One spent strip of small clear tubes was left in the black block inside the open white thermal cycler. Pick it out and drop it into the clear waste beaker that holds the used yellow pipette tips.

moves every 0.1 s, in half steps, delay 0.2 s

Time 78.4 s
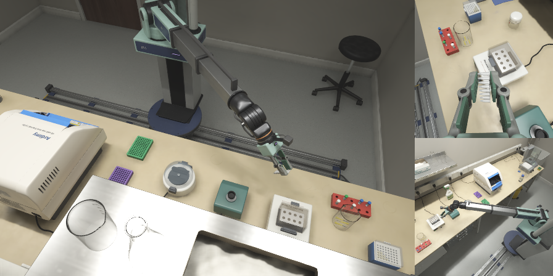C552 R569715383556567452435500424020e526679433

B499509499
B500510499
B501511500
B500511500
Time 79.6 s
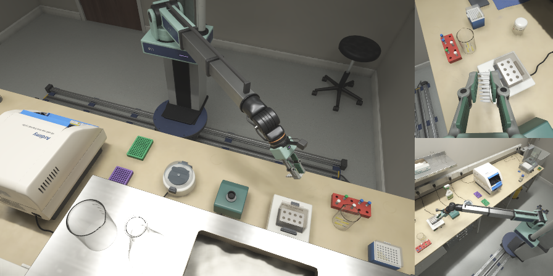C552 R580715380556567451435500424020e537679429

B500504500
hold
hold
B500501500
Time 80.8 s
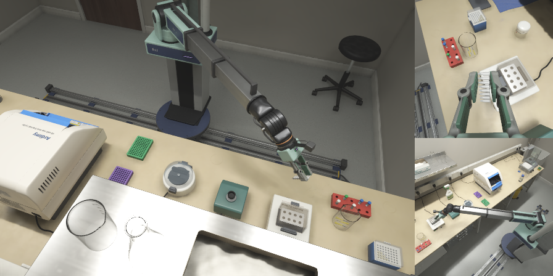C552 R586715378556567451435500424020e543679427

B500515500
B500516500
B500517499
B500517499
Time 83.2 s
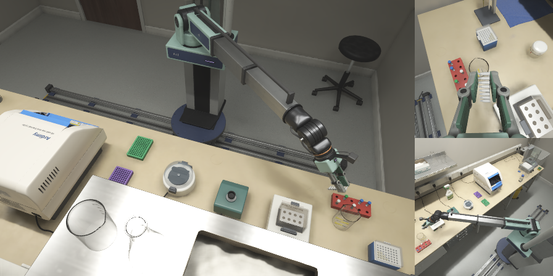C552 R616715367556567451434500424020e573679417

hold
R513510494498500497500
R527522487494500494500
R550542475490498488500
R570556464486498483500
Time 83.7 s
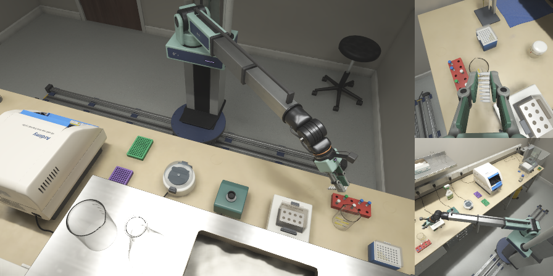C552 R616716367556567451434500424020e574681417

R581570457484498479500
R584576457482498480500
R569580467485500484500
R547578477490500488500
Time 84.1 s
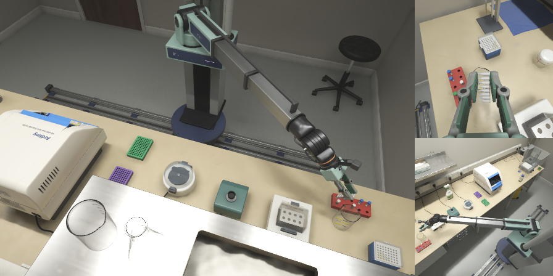C552 R627725361562558447435500424020e581695413

R523574488
R508566495
R502558499
R500548500
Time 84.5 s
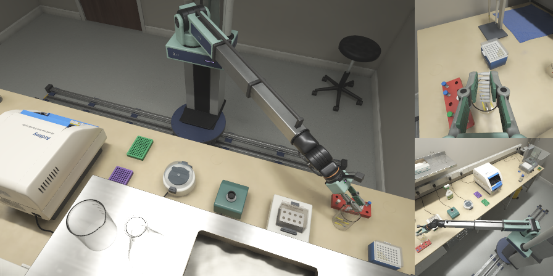C552 R635737357566550444435500424020e585709411

R500534500
hold
hold
hold
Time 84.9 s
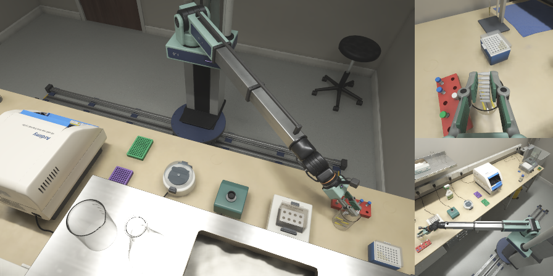C552 R635744357566550444435500424020e585714411

R500500500500500500518
hold
hold
hold
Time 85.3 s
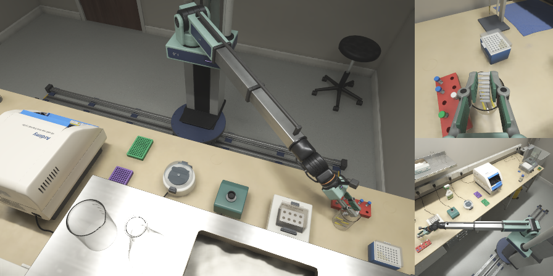C552 R635745357566550444435500424028e586715411

R498498501500500500509
R493488507
R484474513500500500520
R470450524
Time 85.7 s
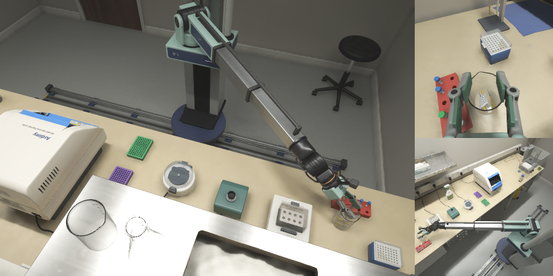C552 R635745357566550444435500424048e586715411

R460430533500500500530
R452418540
R452418540500500500518
R461430535
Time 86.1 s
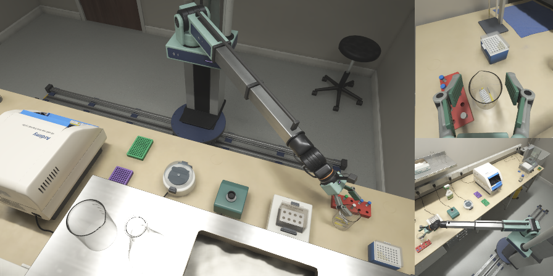C552 R630737361566550444435500424087e580706416

R471448526
R484470515
hold
hold
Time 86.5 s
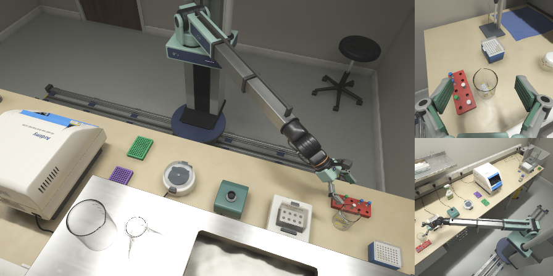C552 R624727366566550444435500424096e575698420

hold
hold
hold
hold
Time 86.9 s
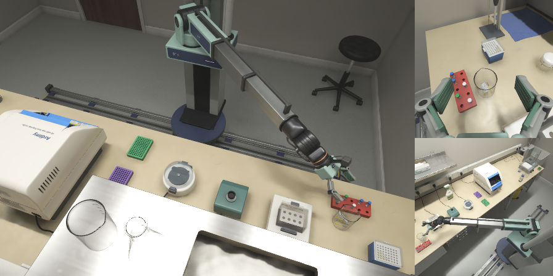C552 R624725367566550444435500424096e574697421

hold
hold
hold
hold
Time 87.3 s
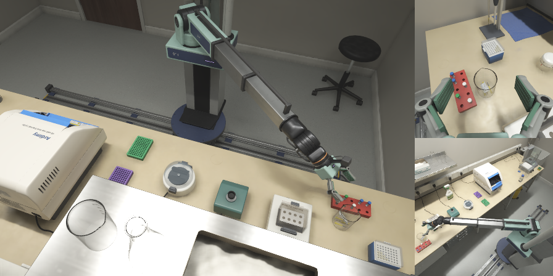C552 R624725367566550444435500424096e574697421

hold
hold
hold
hold
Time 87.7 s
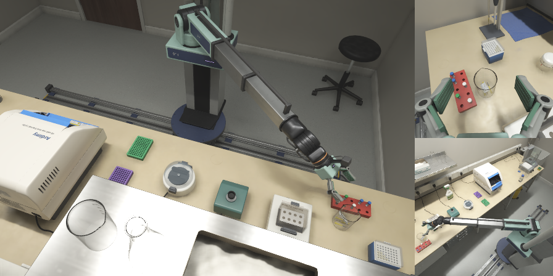C552 R624725367566550444435500424096e574697421

done
